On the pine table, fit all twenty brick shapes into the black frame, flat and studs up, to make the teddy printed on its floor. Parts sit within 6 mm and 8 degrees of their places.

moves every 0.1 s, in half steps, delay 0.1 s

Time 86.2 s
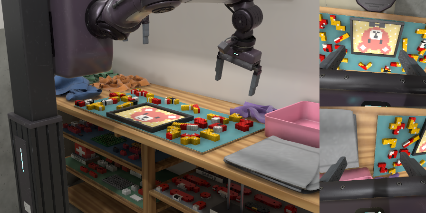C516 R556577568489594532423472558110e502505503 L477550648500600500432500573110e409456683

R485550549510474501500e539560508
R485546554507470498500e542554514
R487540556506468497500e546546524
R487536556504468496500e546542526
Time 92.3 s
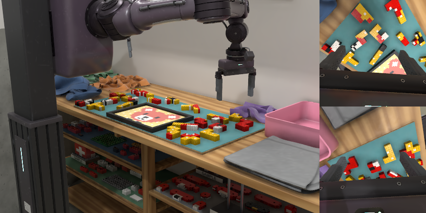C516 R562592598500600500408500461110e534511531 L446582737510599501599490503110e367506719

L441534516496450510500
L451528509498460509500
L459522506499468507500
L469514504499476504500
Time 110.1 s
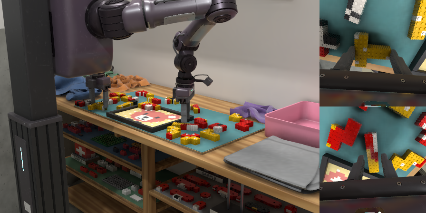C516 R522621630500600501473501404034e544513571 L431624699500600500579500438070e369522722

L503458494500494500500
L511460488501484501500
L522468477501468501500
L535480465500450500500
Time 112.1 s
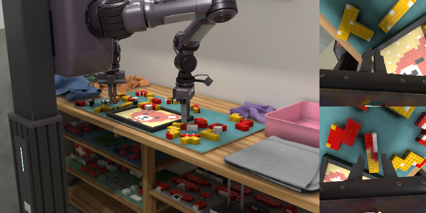C516 R522621630500600501473501404034e544513571 L448618684500600500599500488019e395521726

L488498510500584500500e483486501
L485498510501590499500e487484499
L486498512501590499500
L488498513500588500500
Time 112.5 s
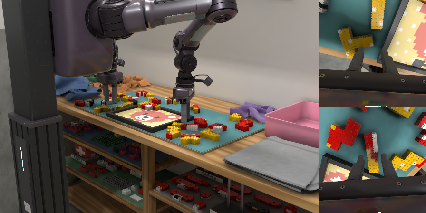C516 R522621630500600501473501404034e544513571 L445618687500600500570500429034e391518726

L486500512500590500500
L486500512500590500500
L486502512500588500500e489492498
L488508510500582500500e490492499
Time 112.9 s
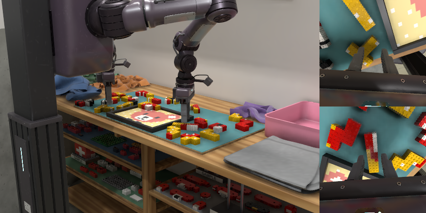C516 R522621630500600501473501404034e544513571 L442618690500600500509500400034e387517725

L489514509500574500500e496500499
L490514507500558500500e494500500
L493510505500540500500
L496504502500520500500
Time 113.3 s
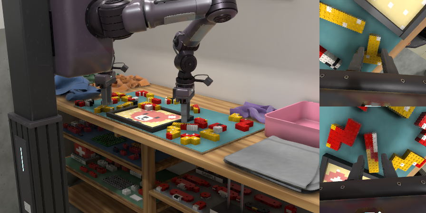C516 R522621630500600501473501404034e544512571 L441621692500600500465500406034e385517725

hold
hold
L500506494501500499500
L500512494e504516501
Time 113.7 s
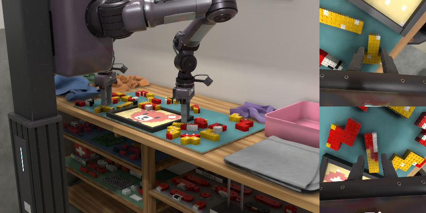C516 R522621630500600501473501404034e544513571 L441622692500600500462500407034e385517725

L500518497e506524503
L499520499e506518503
L499518499e503514500
L499512499
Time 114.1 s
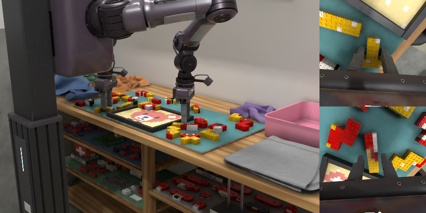C516 R522621630500600501473501404034e544513571 L441626691500600500462500407034e385521725

L499506499
L499502499500500500466
hold
hold
hold
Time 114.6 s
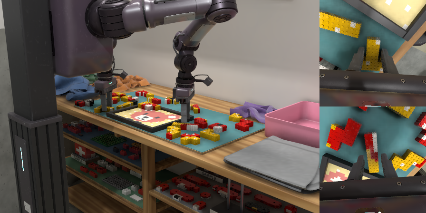C516 R522621630500600501473501404034e544513571 L441627691500600500462500407034e386522725

hold
hold
L500496497
L499484499
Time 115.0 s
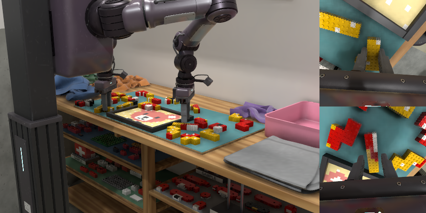C516 R522621630500600501473501404034e544513571 L441627691500600500462500407022e386522725

L499470499
L500462497500498500500
L504458496500492500500
L514462485500478500500
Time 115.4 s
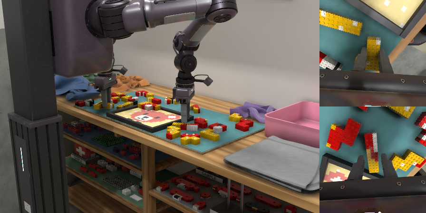C516 R522621630500600501473501404034e544513571 L441621691500600500464500407022e383519725

L523472478500462500500
L533484468500444500500
L542492460500430500500e572498501
L547496459500424500500
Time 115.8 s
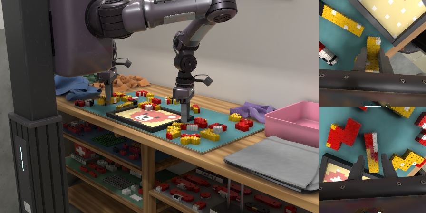C516 R522621630500600501473501404034e544513571 L447616686501600500498500400022e395518726

L546498459500426500500
L542508460500430500500
L537516466500436500500
L526514475500452500500
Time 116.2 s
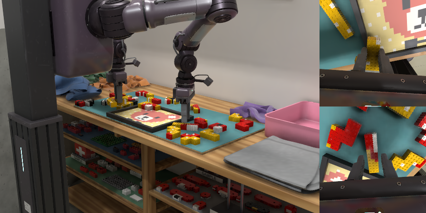C516 R522621630500600501473501404034e544513571 L457617677500600500550500414022e410522724

L516508482500468500500
L508504491500484497500
hold
L496498499500500500500
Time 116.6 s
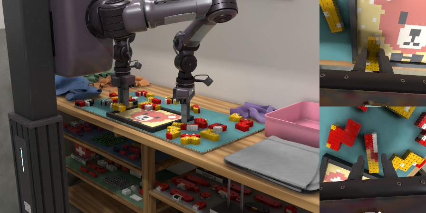C516 R522621630500600501473501404034e544513571 L461619674500600500567500426022e413523723

hold
R499500499 L499500499
R499506499 L500504500
R499512499e502516504 L499510501500498500500
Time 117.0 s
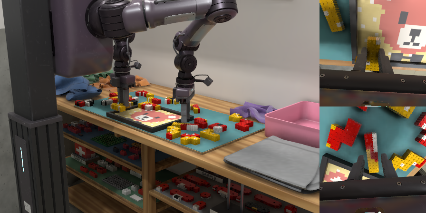C516 R522622630500600501473501404034e544513571 L461619674500600500567500426022e413524723

R499516499e502524504 L499514501
R499516499e501524501 L500518500500500500500
R499514499e500516506 L499520499
R500510500500500500466e500510506 L497518497
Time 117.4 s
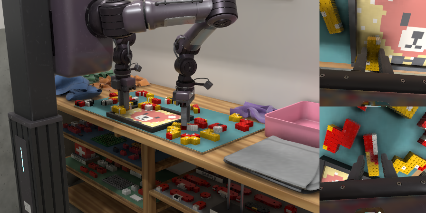C516 R522625630500600500473500404034e544517571 L461622674500600500568500426022e414526723

R497506500 L497514500
L497508500500500500510
L499502499500500500506
R499500499 L499500499
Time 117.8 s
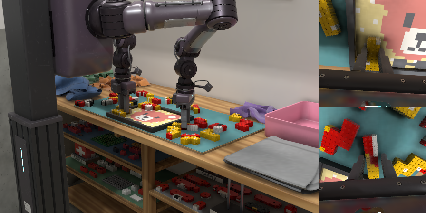C516 R522627630500600500473500404023e544518571 L461625674500600500568500426022e414527723

hold
R499498499 L499498499
R499484499 L499486499
R500470500 L499472501e496476504
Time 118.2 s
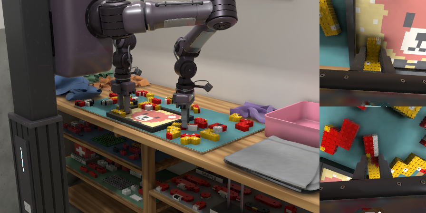C516 R522626630500600500473500404022e544518570 L461625674500600500568500426028e414527723

R497460500500498500500 L495466512500492500500
R493456499500492500500 L491470527500482500500
R485464505500476500500 L486480553500468500500
R475472512499458499500 L482490576500456500500
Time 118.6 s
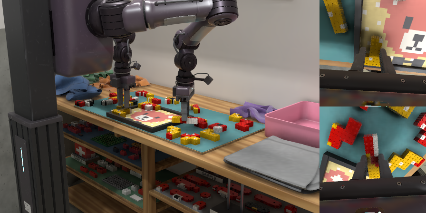C516 R522618630500600501478501402022e544513569 L460618679500600500574500433028e407522724

R462482517499436499500 L480496596500444500500
R455490519500420500500e495484541 L477498607500438500530
R453496522500416500500e493484548 L476498609500436500500
R453498519500416500500e491488551 L476498609501434499500
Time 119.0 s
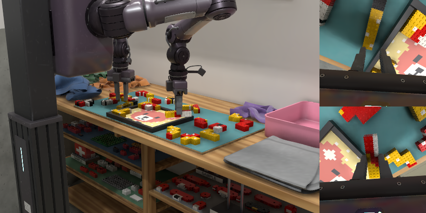C516 R513615634500600500530500405022e543510578 L455618701500600500596500471028e390522726

R453498519501416501500e489488547 L476498609503434500500
R453500519501416501500e486488550 L476500609501436501500
R454500520500416500500 L477500607500436500500
R454500520501414499500 L477502607500436500500
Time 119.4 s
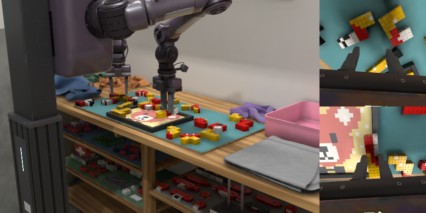C516 R504615638500600500577500436022e541508586 L451618722500600500599500516058e382522725

R454498520503414500500 L478508597500440500500
R453498519501414501500 L482512584503448500500
R454498517500416500500e471484552 L487512564503462500500
R457500517500418500500e468482552 L492508541500474500500e516500504
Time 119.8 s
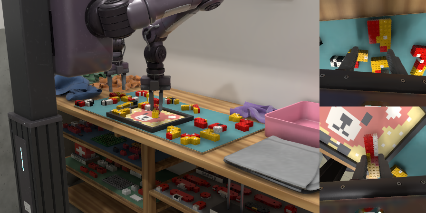C516 R492615644500600500600500506022e535504601 L446620747500600500579500561058e381524725

R458508516500422500500 L496502519501486501500
R464514516500432500500 L500498503
R472514510501448501500
R482508505501466501500
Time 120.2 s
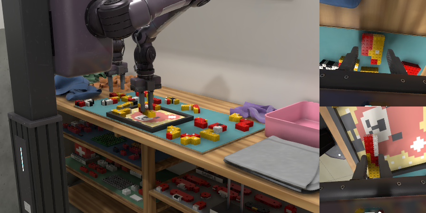C516 R484617648500600500584500554022e530503609 L445621751500600500573500568058e382523725

R490504502500482500500
hold
hold
hold
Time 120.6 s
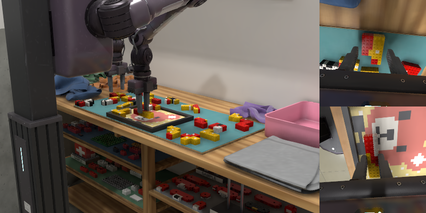C516 R482618649500600500574500567022e528503611 L445621751500600500573500568058e382523725

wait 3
L501496496
hold
L500498497
hold
hold
R499502499 L498504496
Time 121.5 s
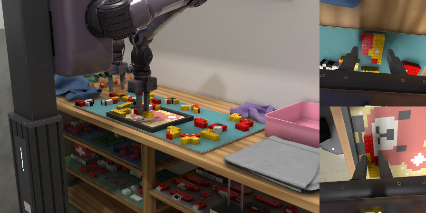C516 R482618649500600500574500567022e528503611 L445621751500600500573500568058e382523725

R497506497 L498512496
R497512497 L499516499
R500518497 L499516499
R500520497 L500514497
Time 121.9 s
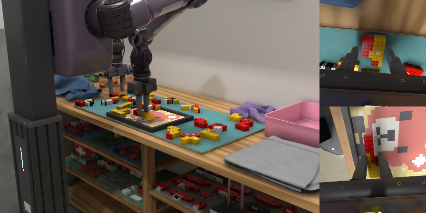C516 R481620649500600500574500567022e528505613 L445624751499600500573500568058e383525725

R500520497 L500510497501500499460
R500514497 L500506497501500499460
R500508497501500499510 L500500497500500500460
R500504497501500499506 L500498497
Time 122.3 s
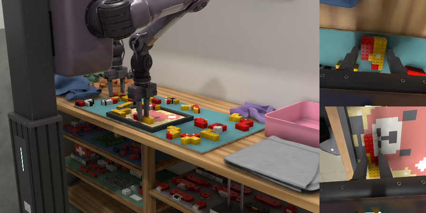C516 R482624649500600500574500567022e527508614 L445627751500600500573500568058e383525725

hold
L500498497500500500460
R500498497 L500496497500500500490
R500484497 L500484497500500500490
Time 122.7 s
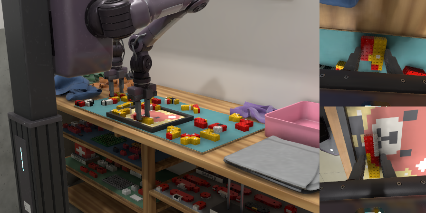C516 R482625649500600500574499567028e527508614 L445627751500600500573500568046e383525725

R501472496 L500468497500500500490
R510468493 L501458496
R522472482 L505456488
R541482470 L517462475
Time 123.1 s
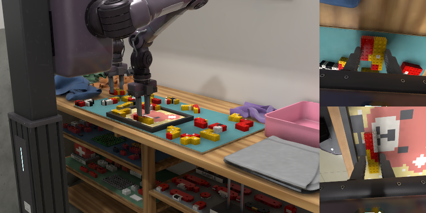C516 R483619648500600501574499567028e529503609 L445620750500600500573500568046e381523725

R558494458e529482445 L531472458
R573500450e540498425 L546482439
R580500446500500500530e550526402 L555490426
R583500443e549544385 L558496420e551486504
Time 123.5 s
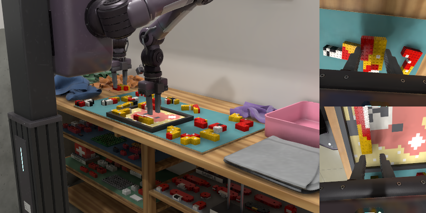C516 R495618640500600501574499567028e535502598 L452615742500600500573500568046e384522725

R584500442e538546380 L558498420e558484502
R584500442500498500500e522538384 L558496420e561492499
R584500444e509528394 L556498419e568488497
R583500443e499526401 L556500421e573488491
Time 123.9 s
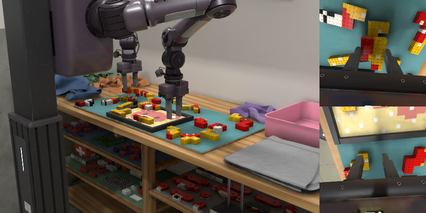C516 R516618626500600501573500568052e544512565 L467615722500600500573500568046e400519725

R581502444e492524411 L558498423
R576510448 L556498421499502499500
R566516455 L556498421e573496480
R550514467 L558498423e580486473
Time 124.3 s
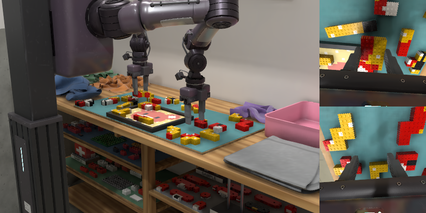C516 R534620614500600501573500568058e542516548 L480615705500600500574500567046e416518722

R533508479e496516480 L558498423e579494467
R515502490e498512490 L556500424
Re500506500 L554502424
L550508429
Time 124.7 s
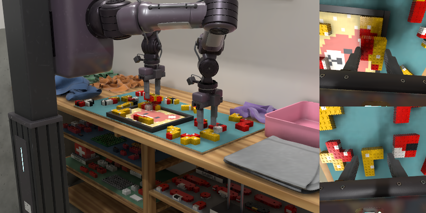C516 R541621610500600501573500568058e541519544 L493615687500600500574500567046e433518714

L544512437
L532512453
L520510469
L508502486
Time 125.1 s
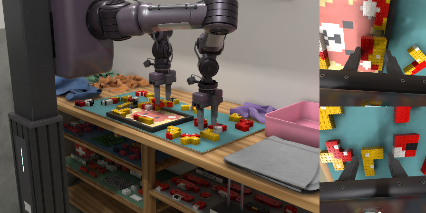C516 R541621610500600501573499568058e541519544 L502618675500600500574500567046e442521707

hold
L497498500
hold
hold
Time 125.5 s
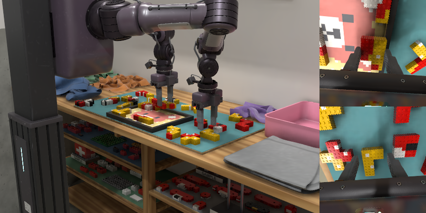C516 R540621611500600501573499568058e541519544 L503618674500600500574500567046e443521707

hold
R497498500 L496500502
R496498502 L494500503
hold
hold
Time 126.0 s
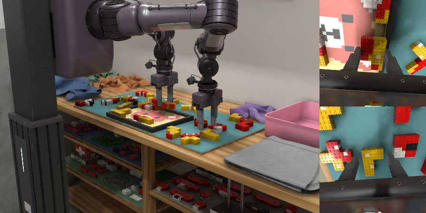C516 R540621611500600501573499568058e541519544 L503618674500600500574500567046e442522707

R497498500
hold
R497500500 L497500500
R497508500 L497506500
R497514500 L497512500
R497516500 L497516500
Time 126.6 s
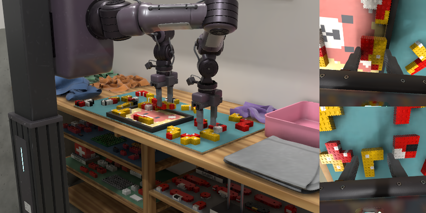C516 R540623611500600501573500568058e541519545 L503619674500600500574500567046e443523707

R499516501 L497518500503500500500
R497512500 L497518500
R499508499500500500460 L497516500
R497504500500500500460 L497512500e505500494
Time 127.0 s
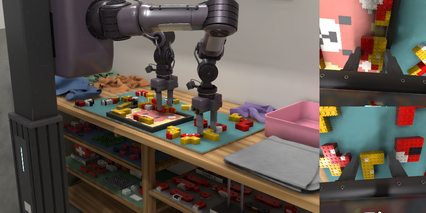C516 R540626611500600501573500568058e541520546 L503623674500600501574500567046e444525706

R497500500500500500460 L499506501499500499510e503500497
L499500501499500499506
R497498500500500500460 L497500500500500500500
R497498500500500500490
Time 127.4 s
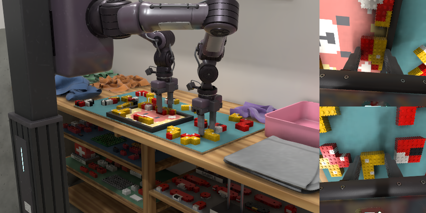C516 R540627611500600501573500568046e541520547 L503625674500600500574500567046e444525706

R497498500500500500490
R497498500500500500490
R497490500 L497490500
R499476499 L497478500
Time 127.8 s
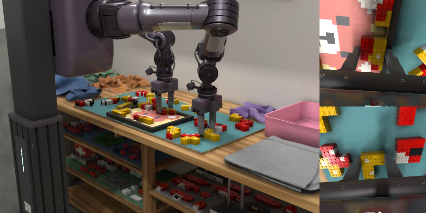C516 R540627611500600501573500568046e541520546 L503625674500600500574500567052e444524706

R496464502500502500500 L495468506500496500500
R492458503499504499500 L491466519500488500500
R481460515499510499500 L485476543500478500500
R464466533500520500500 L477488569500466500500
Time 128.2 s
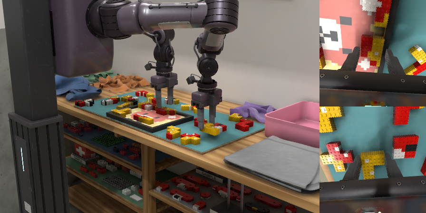C516 R540620611500600500574500567046e541518545 L503619676500600500571500570052e442522708

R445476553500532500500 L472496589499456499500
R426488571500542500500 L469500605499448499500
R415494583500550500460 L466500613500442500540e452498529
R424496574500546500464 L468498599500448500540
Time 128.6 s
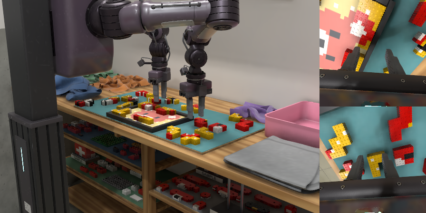C516 R526615625500600500590500543036e544517563 L496618699500600500539500592052e428522717

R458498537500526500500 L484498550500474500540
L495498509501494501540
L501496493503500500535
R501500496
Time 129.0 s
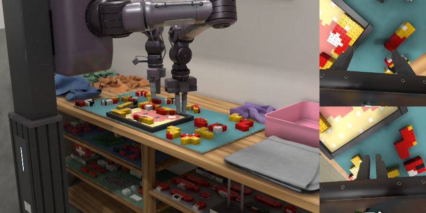C516 R518614632500600500596500528000e544517569 L493618709500600500522500598093e425522719

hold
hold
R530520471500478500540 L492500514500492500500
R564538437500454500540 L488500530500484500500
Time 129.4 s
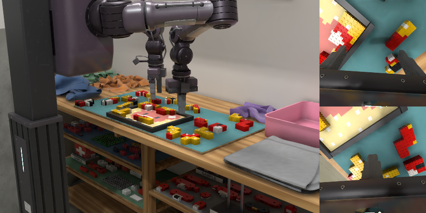C516 R519615632500600500595500531000e545518566 L493618709500600500521500598107e425522719

R576532423500446500540 L485498549500474500500
R571514429500450500540 L480498566500466500500
R539504457500470500540 L473500582499460499500
R511500488499490499540 L470500592499454499500
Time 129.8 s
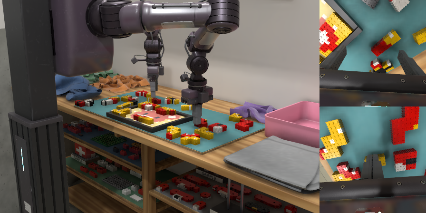C516 R535621616500600500578500562015e542519550 L490618721500600500499500600107e419523721

R499498501499498499537 L470500595500452500500
L471502593500454500500
L475510583500458500500e508508497
L477514572500462500500
